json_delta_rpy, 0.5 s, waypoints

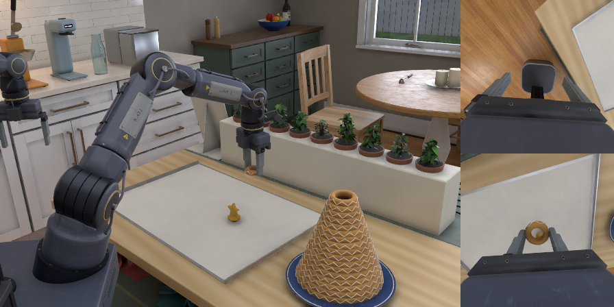R 423 -608 151, 0 0 -100, -87 -50 0, 49. L 443 49 275, 0 0 -100, 0 -100 0, 110. Base. Camera -877 -462 728, 93 -5 -37, -8 -100 -4

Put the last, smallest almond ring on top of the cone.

{"right": {"position": {"x": -166.7, "y": -72.8, "z": 79.9}, "rotation": {"roll": 0.0, "pitch": 0.2, "yaw": -0.1}, "grip": 0.36}, "left": {"rotation": {"roll": 0.0, "pitch": -0.1, "yaw": 0.0}}}
